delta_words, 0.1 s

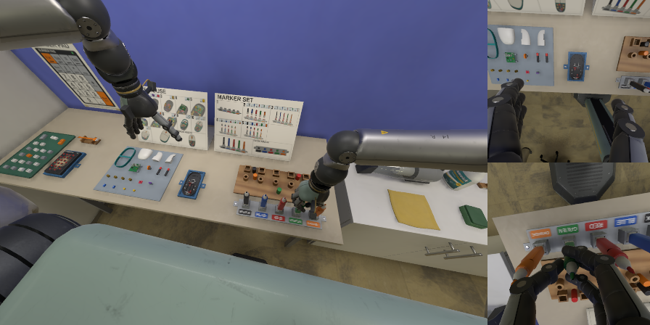R 225 586 231, 0 100 0, -97 0 24, 18, tips 0 -15 144, 23 0 144, 0 21 147, -23 0 144. L -287 378 389, 0 100 0, 98 0 -21, 126, tips 0 76 145, 23 -74 147, 0 -74 147, -23 -74 147. Base. Camera 707, 0 81 58, 100 0 0

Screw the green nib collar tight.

R right 0 cw 26 close 15t500509496i500500499m500488496r500501499 L right 0 tipaway 0 B500500500
